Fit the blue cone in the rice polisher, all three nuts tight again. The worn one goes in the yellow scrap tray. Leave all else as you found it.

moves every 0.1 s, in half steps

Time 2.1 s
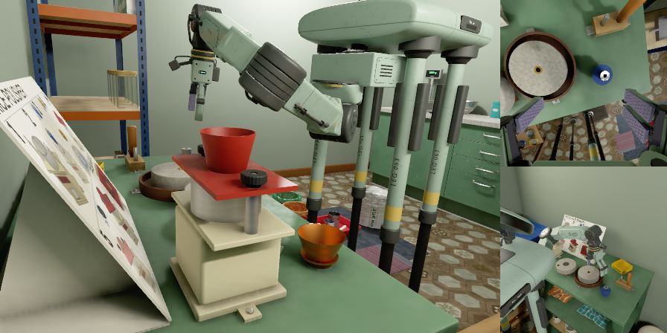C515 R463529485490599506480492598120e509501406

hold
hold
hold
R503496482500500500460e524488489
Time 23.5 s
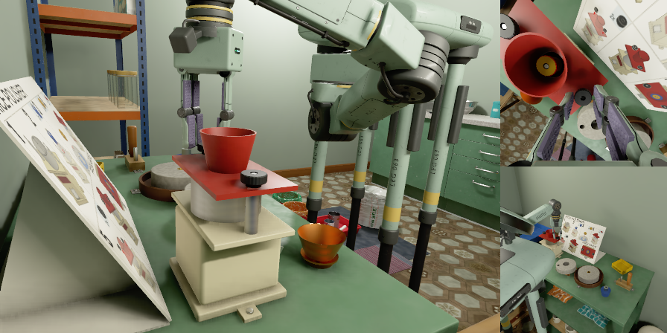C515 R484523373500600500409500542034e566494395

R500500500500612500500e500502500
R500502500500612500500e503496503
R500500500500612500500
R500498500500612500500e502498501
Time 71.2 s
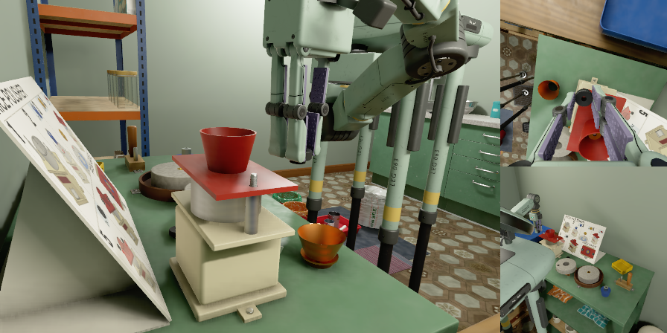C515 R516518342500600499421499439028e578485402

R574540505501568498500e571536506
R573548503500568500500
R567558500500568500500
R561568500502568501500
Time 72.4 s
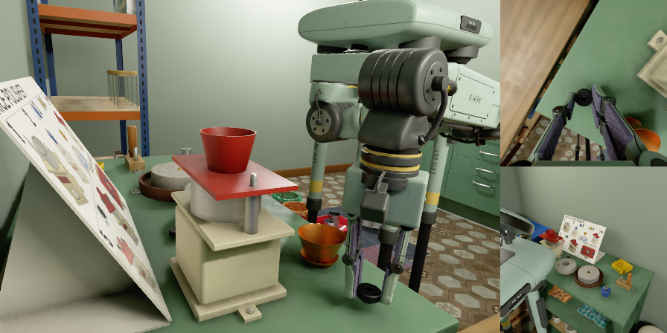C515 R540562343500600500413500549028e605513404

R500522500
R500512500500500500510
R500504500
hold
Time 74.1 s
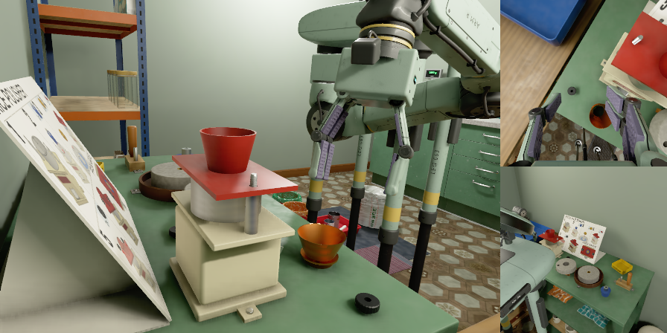C515 R531526349482595476416498555080e611501412

R431436549472506519500
R425446548472506521500
R411458540469506522500
R402466530469506522500
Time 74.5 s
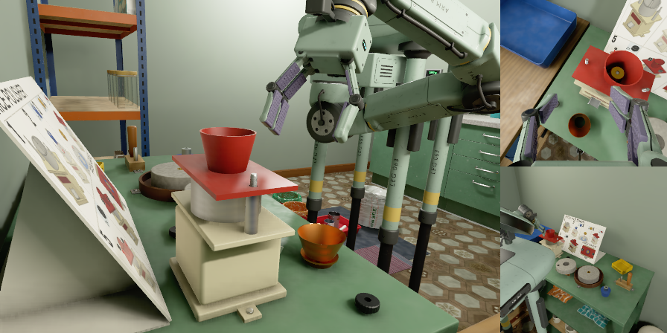C515 R515514359468584457419499558086e612498414

R402480515473506517500
R412492502478504515500
R436514486487502510500
R458528476494502504500
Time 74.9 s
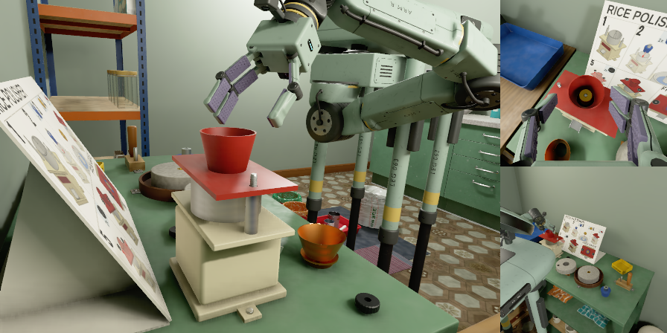C515 R497513360459573446420500560086e606497410

R476530475
R486526481
R492516488
R495510491
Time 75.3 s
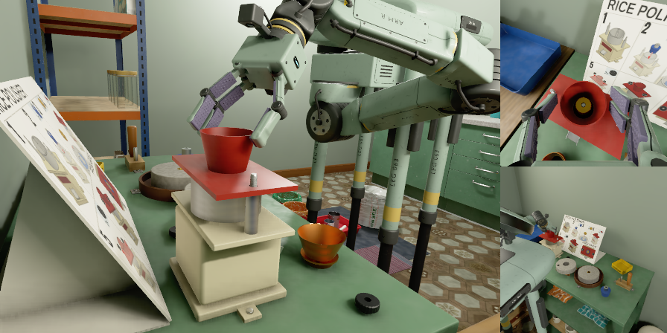C515 R493518356458573445421500561086e604499407

hold
hold
R500500500500500500469
hold
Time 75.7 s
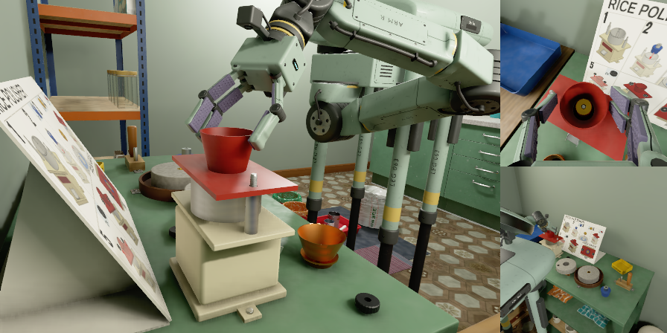C515 R493518355458573445421500561086e603499407

hold
hold
hold
hold
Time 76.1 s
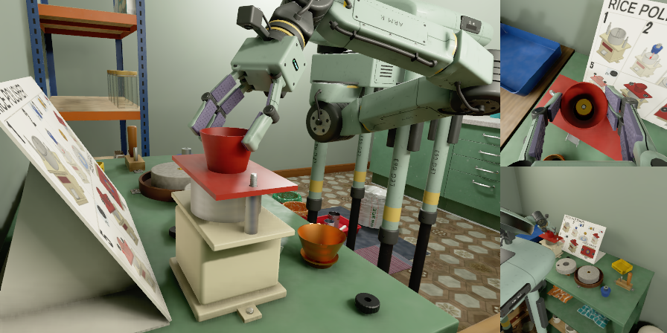C515 R493518355458573445421500561070e603499407

hold
hold
hold
hold
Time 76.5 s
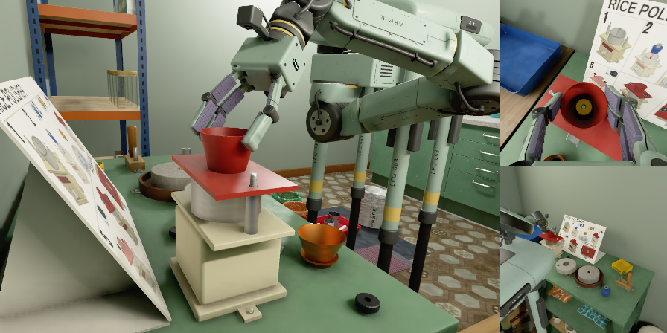C515 R493518355458573445421500561069e603499407

R500484500
R500466500
R499448502
R499444506
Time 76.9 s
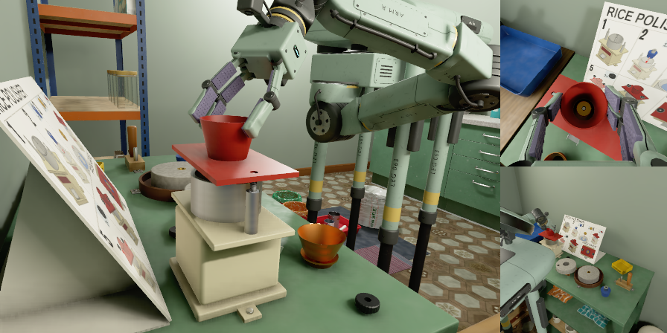C515 R493513355458573446421500561069e602497407

R495444522
R490450544498502499500
R482466573499506497500e484490496
R477486595502508496500e480506485
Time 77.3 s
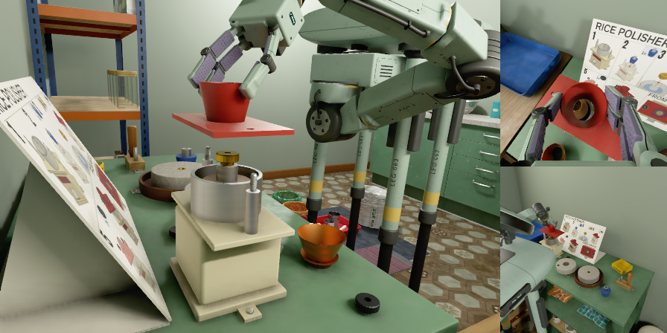C515 R491503364458573446422501562069e600492408

R473502604505512493500e479500487
R473510608506518492500
R474512611506522492500
R474516611506524492500
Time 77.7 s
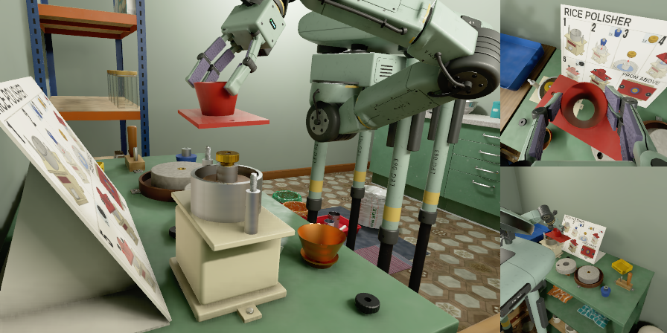C515 R486504386456577453430503571069e596491406

R473518610507526490500
R473518610507528490500e456506475
R474518613506530492500e443520465
R474520611506530492500e445512470
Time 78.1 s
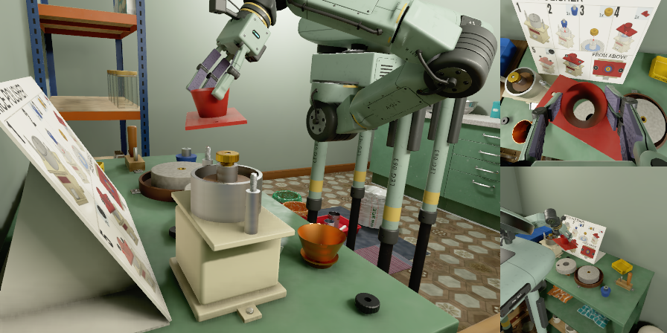C515 R480508410453581465445504583069e588491402

R473522608505528493500e449496482
R473520608507528494500
R471522609506530496500
R470522607506532496500e436494488
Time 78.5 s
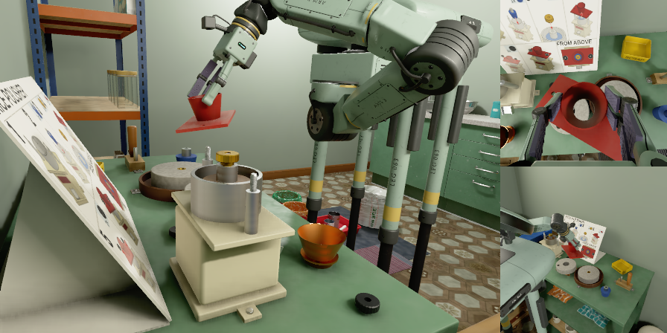C515 R475513432451584478463503593069e577489399

R469524609505532498500e413516476
R467524608505532498500e403518478
R466524605504532500500e411506490
R466524605504532502500
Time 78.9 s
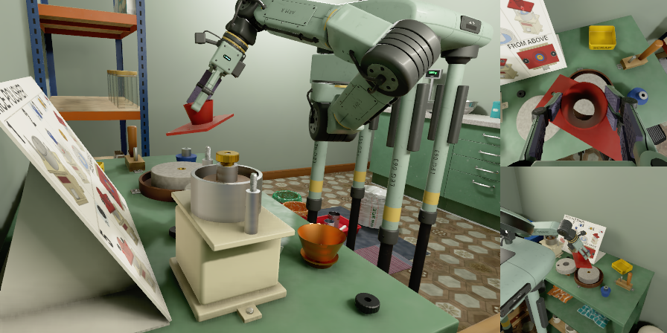C515 R468518455449586492486501599069e558491396

R466524605506534502500
R464526604505534504500e406516501
R462528604505534504500e390532503
R461528601504532506500e398526511
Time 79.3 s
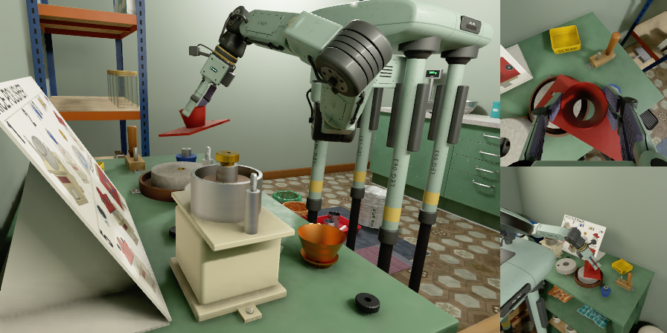C515 R460524477447584507510498600069e538493397

R461528601505534509500
R462530604504534510500
R461532601504534510500
R460536598503534512500
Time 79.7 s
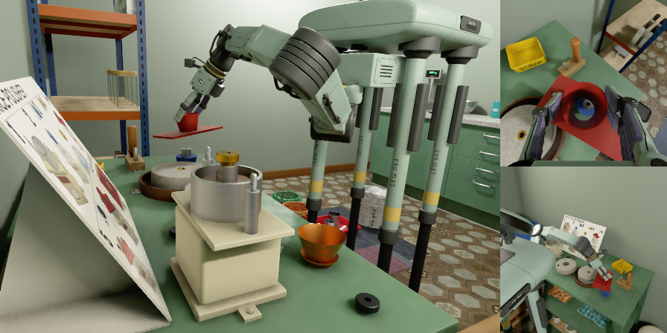C515 R452531498445581522533497594069e520495402

R463542593503532512500
R464550594504532515500
R468562586503528514500
R471570573502520512500
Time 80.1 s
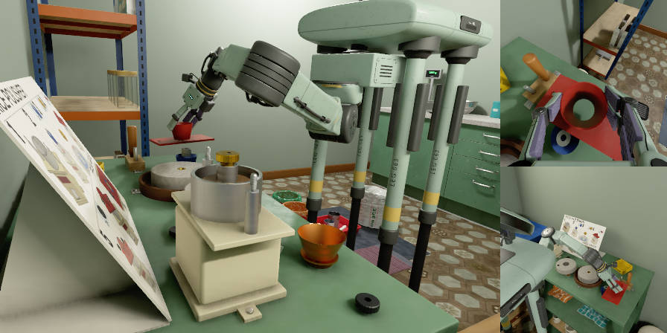C515 R445542518444575536553499585069e505500409

R480572552503514508500
R487564529503508503500
R495552513
R499534502
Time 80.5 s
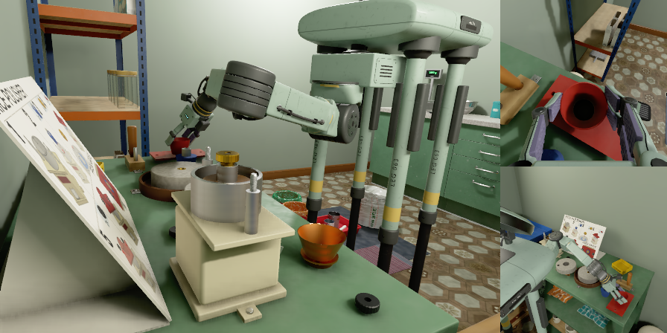C515 R442555526444573541559500581069e497508413

R501520498
R499512497500500500517
hold
hold
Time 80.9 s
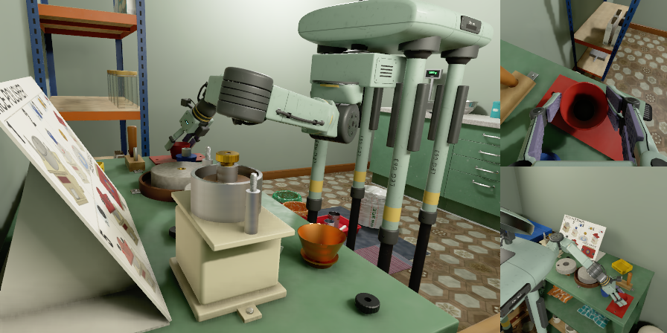C515 R442558526444572541559500581076e497510413

hold
hold
hold
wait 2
R512486492
